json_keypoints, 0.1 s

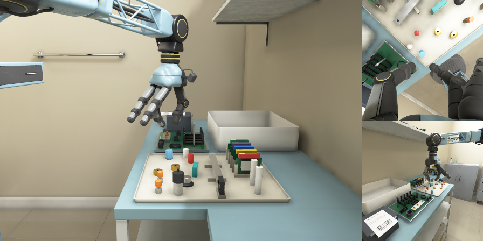R 682 68 135, -2 -1 -100, -61 -79 3, 34, tips 0 -30 176, 30 125 157, 0 28 178, -30 125 157. Camera 830 -856 321, -12 97 -20, 99 12 0
{"arm": {"points": [684.9, 69.2, 254.8, 698.6, 88.8, 134.1, 665.5, 46.3, 135.6], "thumb": [0.0, -29.6, 175.9], "index": [30.3, 124.7, 156.9], "middle": [0.0, 27.5, 178.0], "ring": [-30.3, 124.7, 156.9]}}

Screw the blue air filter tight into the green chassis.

{"arm": {"points": [684.3, 71.2, 217.6, 698.0, 88.7, 96.6, 664.2, 46.1, 98.8], "thumb": [0.0, -29.5, 176.0], "index": [30.3, 125.0, 157.2], "middle": [0.0, 28.3, 178.0], "ring": [-30.3, 125.0, 157.2]}}
